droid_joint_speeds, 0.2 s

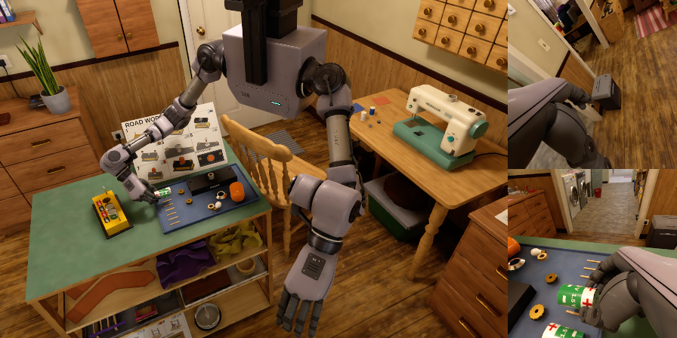R joints 7 35 79 78 -100 -45, 343 -372 71, -56 24 -79, 54 83 -12, 26, tips 15 27 124, 22 68 125, 5 68 125, -12 41 57, -27 39 52. L joints 41 28 99 29 -102 4, 592 425 394, 0 0 -100, -100 0 0, 96, tips 15 12 123, 26 -105 124, 5 -106 125, -16 -106 122, -40 -102 103. Torso joints 659. Base. Camera 917 576 1050, -61 -46 -65, -56 82 -5

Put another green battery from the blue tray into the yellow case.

[-0.16, 0.36, 0.57, 0.02, 0.35, 0.48, 0.88, 0.000, 0.000, 0.000, 0.000, 0.000, 0.000, 0.000, 0.000, 0.000, 0.000, 0.000, 0.000, -0.001, 0.005, -0.005, 0.00, 0.00, 0.01, 0.00, 0.00, 0.00, 0.00, 0.000, 0.000, 0.000, 0.000, 0.000, 0.000, 0.000, 0.000, 0.000, 0.000, 0.000, 0.000, 0.000, 0.000, 0.000, 0.000, 0.000, 0.000, 0.00]
